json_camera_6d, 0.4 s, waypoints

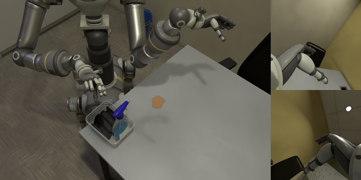R -134 26 891, 27 95 -17, 40 -27 -88, 81, tips 13 -11 103, 20 89 104, 5 90 105, -8 34 55, -18 33 50. L 350 -221 910, 77 64 3, -54 67 -51, 81, tips 13 10 103, 18 -89 104, 3 -89 105, -11 -90 102, -24 -88 86. Camera 1119, 2 -59 -80
{"right": {"position": [-0.134, 0.026, 0.891], "rotation": [0.878, -0.164, 0.450, 0.398, -0.272, -0.876], "gripper": 0.081, "thumb": [0.013, -0.011, 0.103], "index": [0.020, 0.089, 0.104], "middle": [0.005, 0.090, 0.105], "ring": [-0.008, 0.034, 0.055], "little": [-0.018, 0.033, 0.050]}, "left": {"position": [0.350, -0.221, 0.910], "rotation": [0.344, -0.377, -0.860, -0.541, 0.669, -0.510], "gripper": 0.081, "thumb": [0.013, 0.010, 0.103], "index": [0.018, -0.089, 0.104], "middle": [0.003, -0.089, 0.105], "ring": [-0.011, -0.090, 0.102], "little": [-0.024, -0.088, 0.086]}}

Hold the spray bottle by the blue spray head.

{"right": {"position": [-0.122, 0.029, 0.949], "rotation": [0.889, -0.450, -0.086, -0.032, 0.126, -0.992], "gripper": 0.081, "thumb": [0.013, -0.010, 0.103], "index": [0.020, 0.089, 0.104], "middle": [0.004, 0.090, 0.105], "ring": [-0.008, 0.034, 0.055], "little": [-0.018, 0.033, 0.050]}, "left": {"position": [0.351, -0.221, 0.910], "rotation": [0.347, -0.375, -0.860, -0.543, 0.668, -0.510], "gripper": 0.081, "thumb": [0.013, 0.010, 0.103], "index": [0.018, -0.089, 0.104], "middle": [0.003, -0.089, 0.105], "ring": [-0.011, -0.090, 0.102], "little": [-0.024, -0.088, 0.086]}}
